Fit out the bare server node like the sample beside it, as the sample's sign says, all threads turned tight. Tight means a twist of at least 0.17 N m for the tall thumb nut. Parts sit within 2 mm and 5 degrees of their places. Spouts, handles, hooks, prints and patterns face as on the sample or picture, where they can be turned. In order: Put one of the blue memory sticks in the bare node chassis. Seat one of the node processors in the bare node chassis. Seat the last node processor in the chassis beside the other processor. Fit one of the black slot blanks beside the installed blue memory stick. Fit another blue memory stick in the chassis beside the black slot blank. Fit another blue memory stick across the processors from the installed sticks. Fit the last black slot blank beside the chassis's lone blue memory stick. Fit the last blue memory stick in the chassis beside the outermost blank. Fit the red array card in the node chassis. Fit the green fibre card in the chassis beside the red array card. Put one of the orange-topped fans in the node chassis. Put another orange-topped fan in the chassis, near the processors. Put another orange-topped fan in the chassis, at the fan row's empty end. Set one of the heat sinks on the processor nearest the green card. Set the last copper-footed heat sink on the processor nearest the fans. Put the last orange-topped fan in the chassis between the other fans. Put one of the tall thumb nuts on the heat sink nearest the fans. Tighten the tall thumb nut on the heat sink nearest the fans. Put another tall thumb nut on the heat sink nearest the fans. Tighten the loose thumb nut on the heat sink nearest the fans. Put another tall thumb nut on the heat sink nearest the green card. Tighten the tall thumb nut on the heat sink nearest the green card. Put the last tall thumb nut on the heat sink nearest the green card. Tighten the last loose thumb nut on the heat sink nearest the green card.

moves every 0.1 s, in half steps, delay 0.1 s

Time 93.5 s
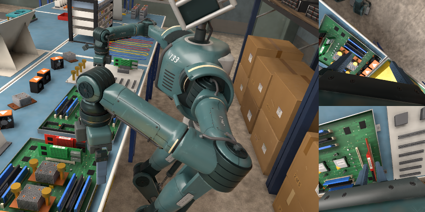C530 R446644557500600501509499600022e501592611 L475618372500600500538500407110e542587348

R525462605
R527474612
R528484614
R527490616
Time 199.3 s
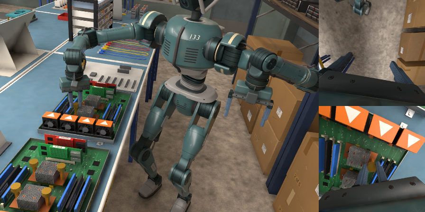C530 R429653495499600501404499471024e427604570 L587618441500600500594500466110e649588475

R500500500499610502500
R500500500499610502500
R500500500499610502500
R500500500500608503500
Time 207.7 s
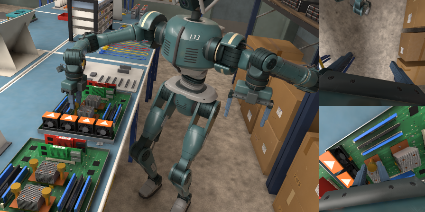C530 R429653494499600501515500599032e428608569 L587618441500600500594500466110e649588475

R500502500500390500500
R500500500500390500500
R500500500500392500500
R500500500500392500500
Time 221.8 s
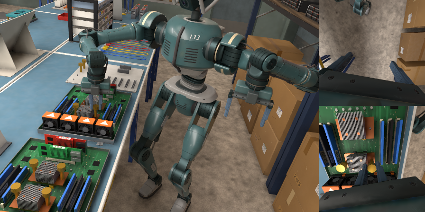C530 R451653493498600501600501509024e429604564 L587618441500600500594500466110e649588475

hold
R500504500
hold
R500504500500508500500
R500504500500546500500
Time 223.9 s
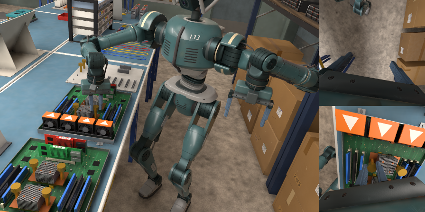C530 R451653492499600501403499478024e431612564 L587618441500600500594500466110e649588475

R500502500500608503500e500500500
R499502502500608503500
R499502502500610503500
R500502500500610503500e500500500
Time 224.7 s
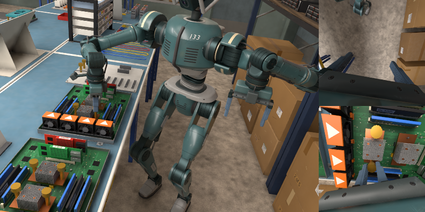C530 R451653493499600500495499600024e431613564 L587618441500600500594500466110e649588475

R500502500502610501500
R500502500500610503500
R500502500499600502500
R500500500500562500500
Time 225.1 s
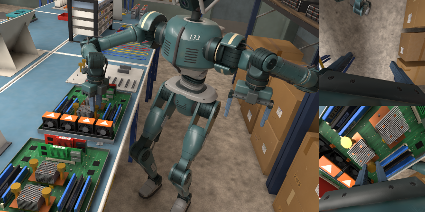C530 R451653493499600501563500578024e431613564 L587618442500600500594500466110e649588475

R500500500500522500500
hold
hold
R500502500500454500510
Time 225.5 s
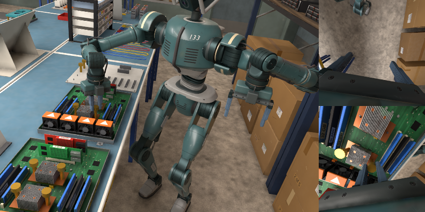C530 R451653493499600501582500558024e432614564 L587618441500600500594500467110e649588475

R500502500500408500507
R501500498500392500500
R501498498500392500500
R498498499501392498500
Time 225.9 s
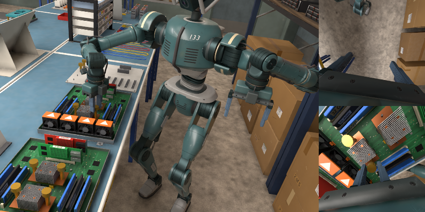C530 R451653493499600501540500592031e431612564 L587618441500600500594500466110e649588475

R500500500501390498500
R500500500500390500500
R500500500500390500500
R500500500501392498500
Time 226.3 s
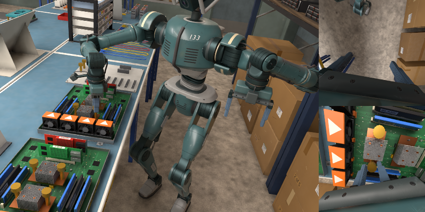C530 R451653492498600501450498587031e430609564 L587618441500600500594500466110e649588475

R500500500501392498500
R500500500500390500500
R500500500500390500500
R500500500501392498500
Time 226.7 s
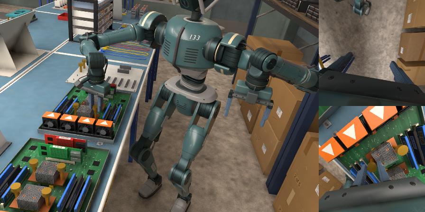C530 R451653492498600501402498522031e429607564 L587618441500600500594500466110e649588475

R500500500501392498500
R500500500501390498500
R500500500500390497500
R500500500500390497500
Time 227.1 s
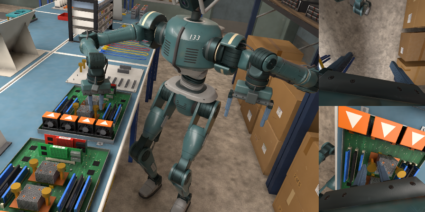C530 R451653492498600501412499452031e429605564 L587618441500600500594500466110e649588475

R500500500500390500500
R500498500500392500500
R500498500501392498500
R500500500501390498500
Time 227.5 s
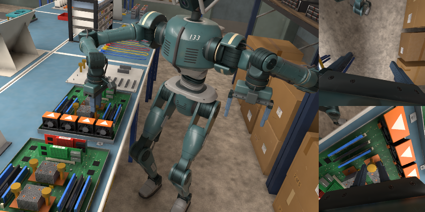C530 R451653492498600501486501401031e429603564 L587618441500600500594500467110e649588475

R500500500500390500500
R500500500500390500500
R500500500501392498500
R500500500501392498500
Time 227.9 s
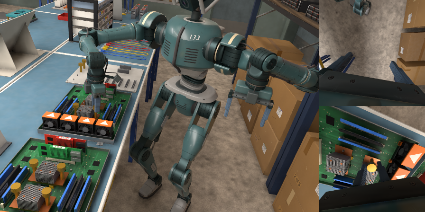C530 R451653492498600501556502417031e428602564 L587618441500600500594500467110e649588475

R500500500501390498500
R500500500500390500500
R500500500500406500469
R500500500500484500500
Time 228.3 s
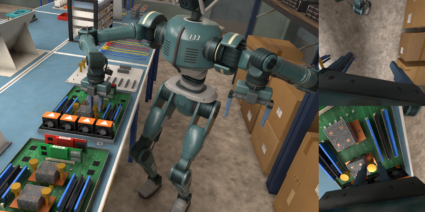C530 R451653492498600501599502485031e428601564 L587618441500600500594500467110e649588475

R500500500500564500500
R500500500500602500500
R500500500500610500500e500498500
R500500500499610502500
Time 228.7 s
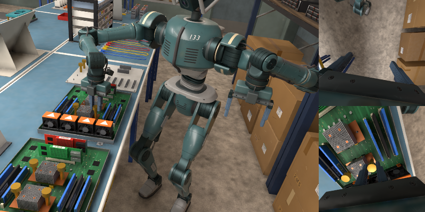C530 R451653492499600501587502451024e428601564 L587618441500600500594500466110e649588475

R500500500499610502500
R500500500499610502500
R500500500500608503500
R500500500500608503500
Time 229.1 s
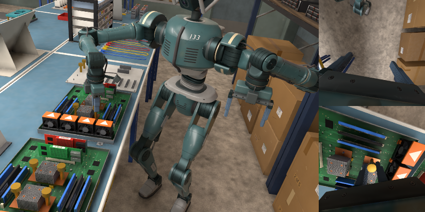C530 R451653492499600501532501405024e428602564 L587618441500600500594500466110e649588475

R500500500500610503500
R500500500500610503500
R500500500500610503500
R500500500500610503500
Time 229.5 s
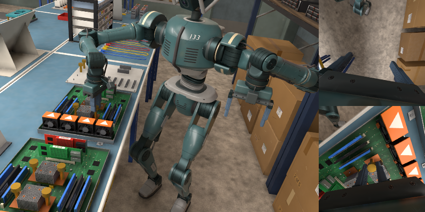C530 R451653492499600501444500417024e429604564 L587618441500600500594500467110e649588475

R500500500499612502500
R500500500499612502500
R500500500500610503500
R500500500500610503500
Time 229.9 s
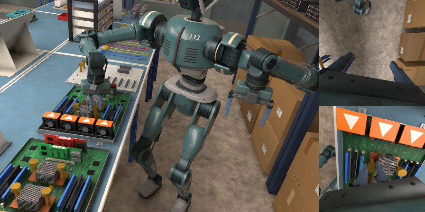C530 R451653492499600501403499476024e429605564 L587618441500600500594500467110e649588475

R500500500500610503500
R500500500500610503500
R500500500500610503500
R500500500500610503500
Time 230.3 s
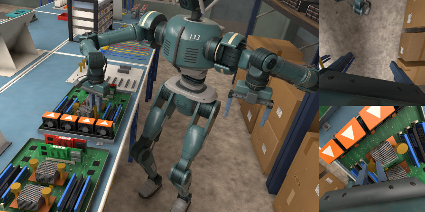C530 R451653492499600501417499555024e429608564 L587618441500600500594500466110e649588475

R500500500500610503500
R500500500500610503500
R500500500500610503500
R500500500500610503500
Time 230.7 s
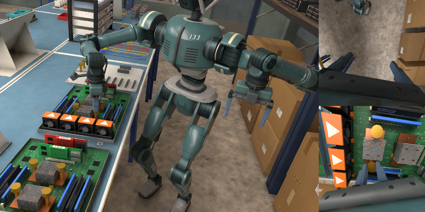C530 R451653492499600500484499599024e430610564 L587618441500600500594500466110e649588475

R500500500500610503500
R500500500502612501500
R500500500500604500500
R500500500499564502500
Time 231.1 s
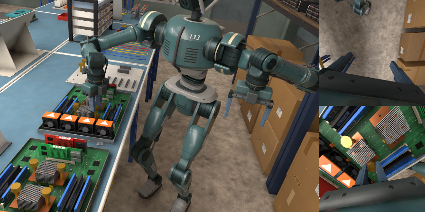C530 R451653493499600501562500578024e431613564 L587618441500600500594500466110e649588475

R500500500500524500500
hold
hold
R500500500500454500510
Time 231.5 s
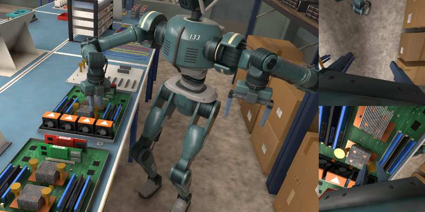C530 R451653493499600501582500558024e431614564 L587618441500600500594500466110e649588475

R500500500500408500508
R500500500500392500500
R500500500500392500500
R500498500501390498500
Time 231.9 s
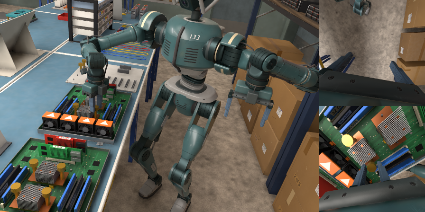C530 R451653492498600501531500595032e431611564 L587618441500600500594500466110e649588475

R500500500501390498500
R498500499500392500500
R500500500500392500500
R500500500501390498500
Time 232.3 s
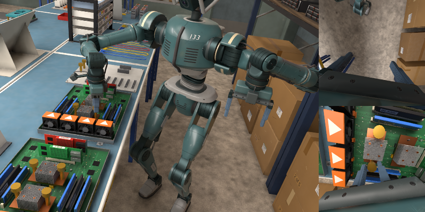C530 R451653492499600501460499592032e430609564 L587618441500600500594500466110e649588475

R500500500501390498500
R500500500500390500500
R502500501500390500500
R500500500501392498500
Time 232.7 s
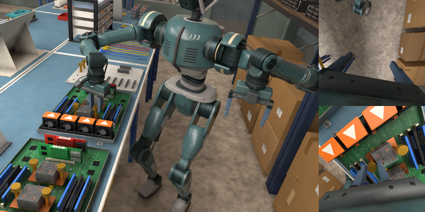C530 R451653492498600501405498532032e429607564 L587618441500600500594500466110e649588475

R500500500501392498500
R500500500500390497500
R500500500500390497500
R500500500500390500500
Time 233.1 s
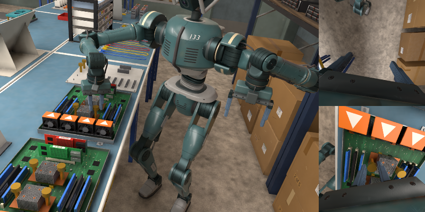C530 R451653492499600501418500443032e429605564 L587618441500600500594500466110e649588475

R500500500500392500500
R500500500501392498500
R499500502501390498500
R500500500500390500500
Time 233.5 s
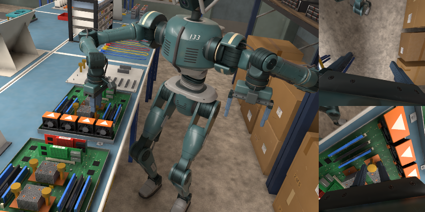C530 R451653492499600501476501403032e429603564 L587618441500600500594500467110e649588475

R500500500500392500500
R500500500501390498500
R500500500501390498500
R500500500501392498500
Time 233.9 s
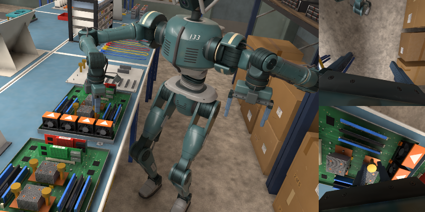C530 R451653493498600501556502417032e428602564 L587618441500600500594500467110e649588475

R500500500501392498500
R500500500500390500500
R500500500500406500469
R500500500500482500500
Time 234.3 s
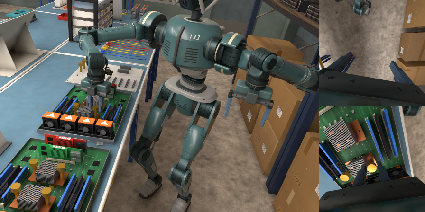C530 R451653493498600501599502485032e428601564 L587618441500600500594500466110e649588475

R500500500500564500500
R500500500500604500500
R500500500499610502500
R500500500499610502500
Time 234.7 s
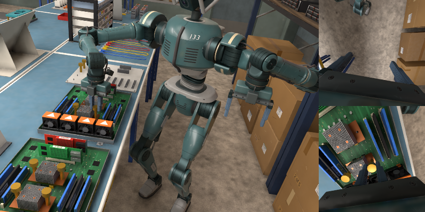C530 R451653493499600501592502460024e428601564 L587618441500600500594500467110e649588475

R500500500499610502500
R500500500499612502500
R500500500499612502500
R500500500500610500500e500502500
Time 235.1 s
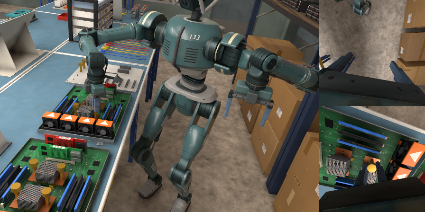C530 R451653492498600501533501405024e428603564 L587618441500600500594500467110e649588475

R500500500500610500500
R500500500500612500500
R500500500500612503500
R499500502500610503500
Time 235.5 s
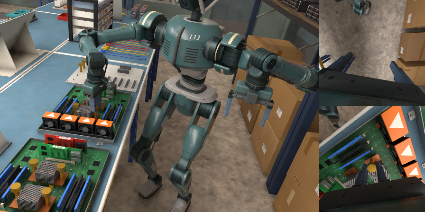C530 R451653492499600501443500417024e429604564 L587618441500600500594500467110e649588475

R499500502499610502500
R500500500499612502500
R500500500499612502500
R500500500499610502500
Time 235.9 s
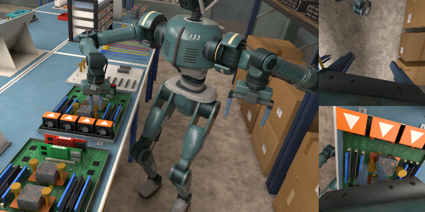C530 R451653492499600501403499476024e429606564 L587618441500600500594500467110e649588475

R500500500499610502500
R500500500500612503500
R500500500500612503500
R500500500500610503500
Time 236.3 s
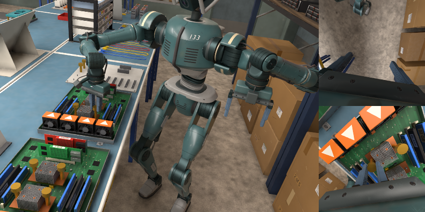C530 R451653492499600501423499563024e430608564 L587618441500600500594500466110e649588475

R500500500500610503500
R500500500500612503500
R500500500499612502500
R500500500499610502500
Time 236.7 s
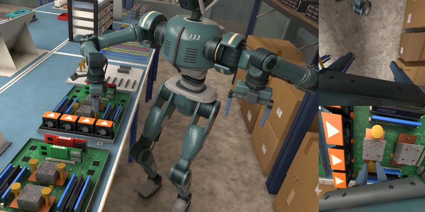C530 R451653492499600501484499599024e430610564 L587618441500600500594500466110e649588475

R500500500500612500500
R500500500500612500500
R500500500499604502500
R500500500499566502500
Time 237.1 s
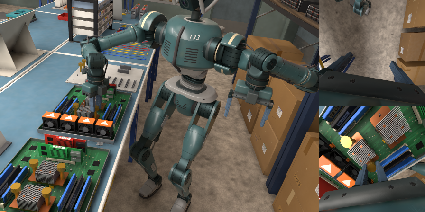C530 R451653493499600501562500579024e431613564 L587618441500600500594500467110e649588475

R500500500500524500500
hold
hold
R500500500500456500510
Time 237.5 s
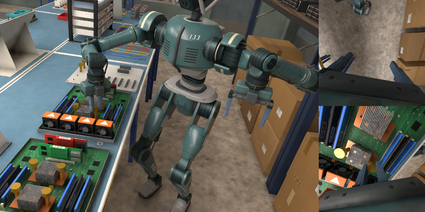C530 R451653493499600501581501558023e432614564 L587618441500600500594500467110e649588475

R500500500500410500508
R500500500501392498500
R500500500501390498500
R500498500500392500500
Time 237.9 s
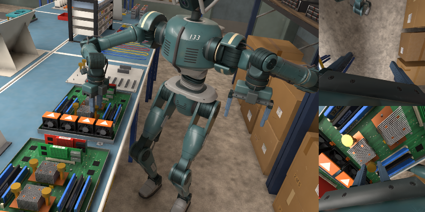C530 R451654493499600501540500592031e431612564 L587618441500600500594500466110e649588475

R500500500500392500500
R500500500501390498500
R500500500501390498500
R500500500501392498500
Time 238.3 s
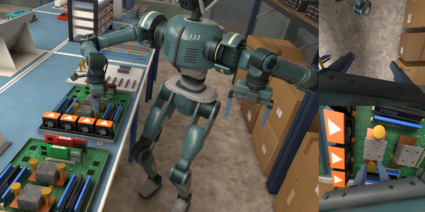C530 R451653493498600501459498591031e430609564 L587618441500600500594500467110e649588475

R500500500500392500500
R500500500498390499500
R500500500501390498500
R500500500501390498500
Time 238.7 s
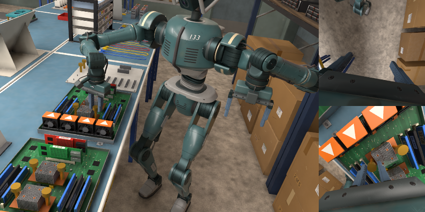C530 R451653493498600501405498532031e429607564 L587618441500600500594500467110e649588475

R500500500501390498500
R500500500500390500500
R500500500498392499500
R500500500501392498500
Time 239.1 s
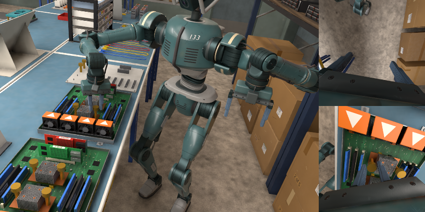C530 R451653492498600501418499443031e429605564 L587618441500600500594500466110e649588475

R500500500501390498500
R500500500501390498500
R500500500500392500500
R500500500500392500500
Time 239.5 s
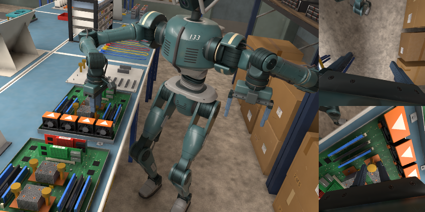C530 R451653493499600501477501403031e429604564 L587618441500600500594500466110e649588475

R500500500501390498500
R500500500501390498500
R500500500501392498500
R500500500501392498500
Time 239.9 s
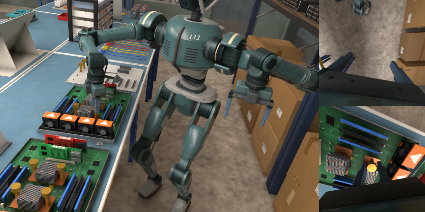C530 R451653492498600501556502417031e428602564 L587618441500600500594500466110e649588475

R500500500500390500500
R500500500498390499500
R500500500501406498469
R500500500500482500500
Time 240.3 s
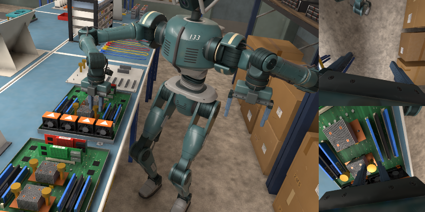C530 R451653492498600501599502485031e428601564 L587618441500600500594500466110e649588475

R500500500500564500500
R500500500500604500500
R500500500499612502500e500500500
R500500500499612502500
